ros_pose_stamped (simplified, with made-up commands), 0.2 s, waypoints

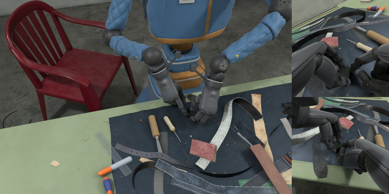R 446 -154 24, -9 54 -84, 96 -18 -22, 0, tips 35 77 94, 30 113 120, 6 40 65, -13 38 59. L 536 -130 15, -12 -31 -94, -97 22 5, 26, tips 17 -9 123, 24 -54 121, 6 -48 116, -14 -42 56. Camera 1083 -437 813, -65 14 -75, 23 97 -2
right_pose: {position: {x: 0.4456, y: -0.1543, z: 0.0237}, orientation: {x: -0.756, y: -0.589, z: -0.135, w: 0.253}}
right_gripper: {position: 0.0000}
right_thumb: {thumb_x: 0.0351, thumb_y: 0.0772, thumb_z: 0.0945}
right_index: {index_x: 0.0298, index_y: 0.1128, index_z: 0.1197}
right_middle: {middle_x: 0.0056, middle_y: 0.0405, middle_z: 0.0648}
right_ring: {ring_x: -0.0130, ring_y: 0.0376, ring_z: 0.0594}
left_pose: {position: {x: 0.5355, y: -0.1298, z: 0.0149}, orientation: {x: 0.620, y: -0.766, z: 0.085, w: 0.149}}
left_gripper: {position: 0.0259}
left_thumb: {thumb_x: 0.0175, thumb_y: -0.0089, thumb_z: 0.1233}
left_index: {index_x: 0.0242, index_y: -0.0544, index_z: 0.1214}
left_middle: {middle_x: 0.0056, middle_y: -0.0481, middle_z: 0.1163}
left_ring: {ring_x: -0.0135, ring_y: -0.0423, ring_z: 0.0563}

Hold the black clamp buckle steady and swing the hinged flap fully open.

right_pose: {position: {x: 0.4526, y: -0.1417, z: 0.0277}, orientation: {x: -0.749, y: -0.591, z: -0.139, w: 0.264}}
right_thumb: {thumb_x: 0.0351, thumb_y: 0.0773, thumb_z: 0.0943}
right_index: {index_x: 0.0301, index_y: 0.1156, index_z: 0.1180}
right_middle: {middle_x: 0.0056, middle_y: 0.0398, middle_z: 0.0645}
right_ring: {ring_x: -0.0133, ring_y: 0.0375, ring_z: 0.0600}
left_pose: {position: {x: 0.5230, y: -0.1393, z: 0.0029}, orientation: {x: 0.615, y: -0.769, z: 0.084, w: 0.153}}
left_gripper: {position: 0.0109}
left_thumb: {thumb_x: 0.0185, thumb_y: -0.0187, thumb_z: 0.1233}
left_index: {index_x: 0.0232, index_y: -0.0375, index_z: 0.1124}
left_middle: {middle_x: 0.0056, middle_y: -0.0557, middle_z: 0.1213}
left_ring: {ring_x: -0.0134, ring_y: -0.0420, ring_z: 0.0570}
